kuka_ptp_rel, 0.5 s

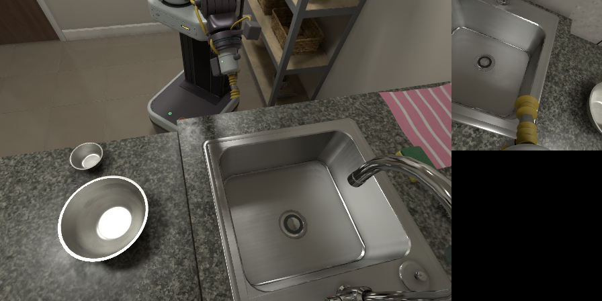R joints -49 107 99 91 1 -56 148, 570 596 286, 50 59 -64, 86 -30 40, 40. Torso joints 557. Camera 897 760 678, -45 -24 -86, -54 84 5

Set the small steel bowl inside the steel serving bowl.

PTP_REL {A1 7.86, A2 -2.34, A3 -13.2, A4 -13.0, A5 -0.09, A6 2.53, A7 0.24}
